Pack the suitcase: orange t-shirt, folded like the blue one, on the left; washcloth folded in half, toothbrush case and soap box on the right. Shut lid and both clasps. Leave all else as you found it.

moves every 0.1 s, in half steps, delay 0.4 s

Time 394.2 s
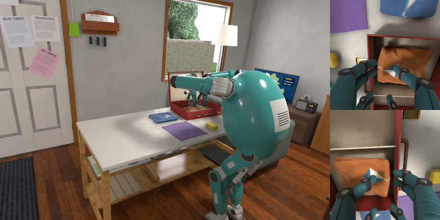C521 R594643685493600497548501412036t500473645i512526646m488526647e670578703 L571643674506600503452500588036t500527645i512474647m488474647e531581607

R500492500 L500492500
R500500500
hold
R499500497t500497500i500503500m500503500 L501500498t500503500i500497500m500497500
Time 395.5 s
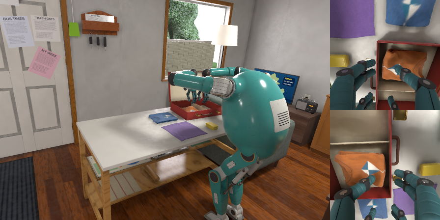C521 R592634679494600497549500413042t500470645i512529646m488529647e667573702 L569634666505600502451500587042t500530645i512471647m488471647e526576601

R481508445501498498500e455498483 L473508436
R482510443501498496500 L473508436499498504500
R480510442501498496500 L471510435497498503500e480488442
R479510444 L471510435
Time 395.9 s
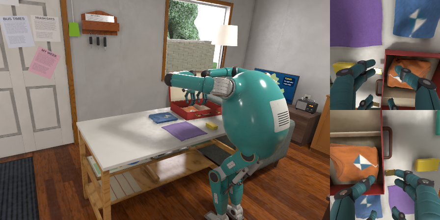C521 R589635668496600498550500413042t500470645i512529646m488529647e659574700 L564635654504600502450500587042t500530645i512471647m488471647e519576591

R479512444501498498500 L471512435497498501500
R479514444501498498500 L471512435
R480514447501498498500 L471514435499498502500
R480518447 L471518437
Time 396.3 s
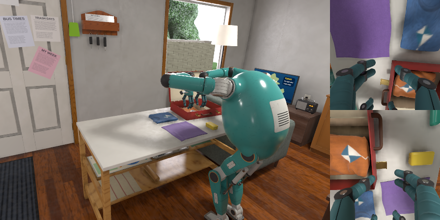C521 R584637656498600499551500414042t500470645i512529646m488529647e649574695 L558637640502600501449500586042t500530645i512471647m488471647e514574578

R480522449500498500500 L472522440498498499500
R481526451 L471526442
R483530452 L473530444500498500500
R482532454499498502500 L474532447
